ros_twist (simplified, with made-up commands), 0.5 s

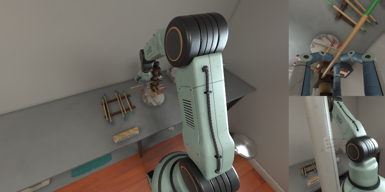R 566 -31 220, 18 1 -98, 98 2 18, 20, tips 0 -18 133, 15 9 132, -15 9 132. Base. Head -22 50. Camera 40 181 766, 59 -24 -77, -38 -93 0

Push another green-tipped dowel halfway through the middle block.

twist: {linear: {x: -0.013, y: 0.143, z: 0.023}, angular: {x: -0.09, y: 0.00, z: 0.49}}
gripper: {position: 0.019}
thumb: {thumb_x: 0.000, thumb_y: 0.000, thumb_z: 0.000}
index: {index_x: 0.000, index_y: 0.000, index_z: 0.000}
middle: {middle_x: 0.000, middle_y: 0.000, middle_z: 0.000}
cmd_vel: {linear: {x: 0.000, y: 0.000}, angular: {z: 0.000}}
head: {pan: 0.00, tilt: 0.00}
